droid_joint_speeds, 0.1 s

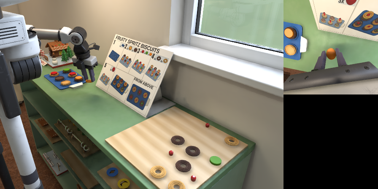R joints -86 96 85 141 94 84 110, 578 86 94, 20 5 -98, 24 -97 0, 31. Torso joints 618. Camera -80 -787 560, 69 56 -46, 64 -77 0

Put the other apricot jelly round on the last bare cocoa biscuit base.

[-0.60, -0.06, 0.04, -0.19, 0.12, -0.13, 0.47, 0.74, -0.001]
